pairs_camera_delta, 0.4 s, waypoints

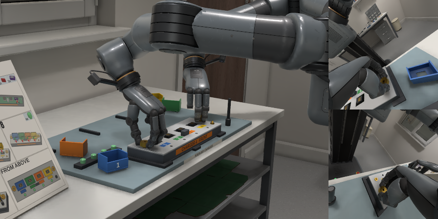R 103 17 1573, -2 97 25, 3 25 -97, 15, tips 17 34 122, 25 66 124, 6 66 123, -13 42 57. L -47 76 1330, -3 97 25, -88 -15 45, 15, tips 18 -31 123, 25 -64 124, 6 -61 123, -14 -42 57. Base. Camera 476, 4 -97 -26

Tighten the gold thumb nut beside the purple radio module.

R: position x=+1 y=+0 z=-3 rotation rx=-1.1 ry=+33.3 rz=+8.9 grip=-14 thumb thumb_x=+5 thumb_y=+34 thumb_z=-18 index index_x=-2 index_y=-20 index_z=-8 middle middle_x=+0 middle_y=-16 middle_z=-8 ring ring_x=+0 ring_y=+1 ring_z=+0 | L: position x=+1 y=+0 z=+2 rotation rx=-0.8 ry=+33.6 rz=+8.9 grip=-15 thumb thumb_x=+1 thumb_y=-31 thumb_z=-13 index index_x=-1 index_y=+19 index_z=-7 middle middle_x=+0 middle_y=+13 middle_z=-6 ring ring_x=+0 ring_y=+0 ring_z=+0 | base forward=+0 left=+0 turn_left=+0.0
